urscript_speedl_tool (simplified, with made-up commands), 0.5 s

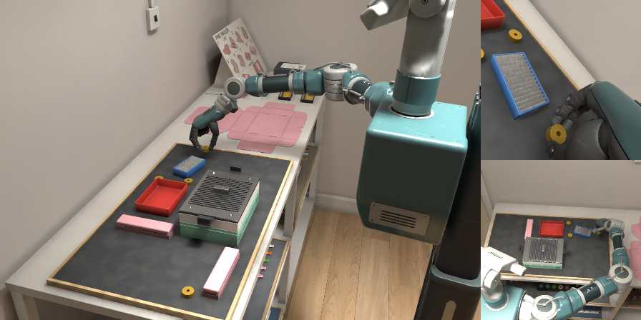R -103 688 1355, 1 100 -2, -100 1 -7, 18, tips 15 30 124, 23 63 125, 6 63 125, -10 43 56, -22 41 51. Base. Camera 743, 1 48 88, 100 -2 0

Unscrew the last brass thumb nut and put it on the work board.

speedl(in_tool([-0.023, 0.011, 0.056, -0.01, 0.00, 0.16]), a=5)
rq_move(248)
set_thumb([0.000, 0.000, 0.000])
set_index([0.000, 0.000, 0.000])
set_middle([0.000, 0.000, 0.000])
set_ring([0.000, 0.000, 0.000])
set_little([0.000, 0.000, 0.000])
set_base([0.000, 0.000, 0.000])
